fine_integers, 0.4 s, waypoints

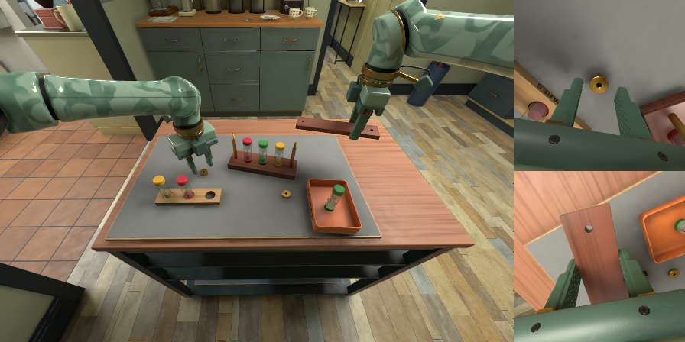R 639 -214 938, 0 0 -100, -99 15 0, 45. L 575 198 830, 0 0 -100, 69 -72 0, 40. Camera 207 6 1233, 67 5 -74, 8 -100 0
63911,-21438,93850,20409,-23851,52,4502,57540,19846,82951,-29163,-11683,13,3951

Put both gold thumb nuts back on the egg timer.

62092,-7460,93752,20543,-23802,-70,4009,57541,19846,82983,-29166,-11685,10,3951
